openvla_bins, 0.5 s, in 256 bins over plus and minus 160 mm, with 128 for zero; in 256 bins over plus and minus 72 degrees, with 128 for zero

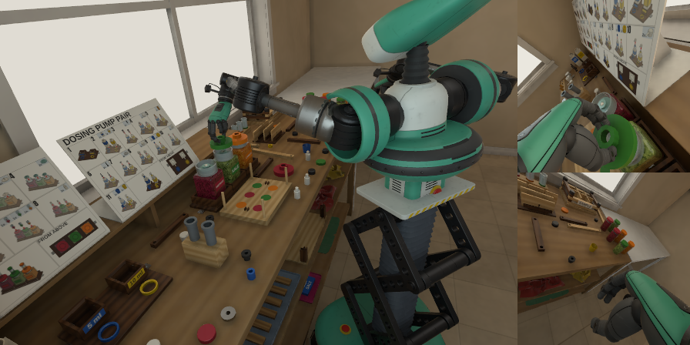R 553 -309 1392, 11 87 48, -25 -45 86, 32, tips 16 23 125, 23 70 126, 6 70 126, -10 40 66, -22 39 60. L -154 -140 1216, 12 87 48, 49 -48 73, 31, tips 16 -22 124, 23 -68 125, 7 -68 125, -10 -43 56, -22 -42 50. Base. Camera 670, -10 -87 -48

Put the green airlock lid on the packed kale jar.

128 128 128 128 128 128 84 128 128 128 128 128 128 128 128 128 128 128 128 128 128 128 130 144 138 128 128 128 43 128 126 127 128 128 128 128 129 128 128 128 128 128 128 128 128 128 128
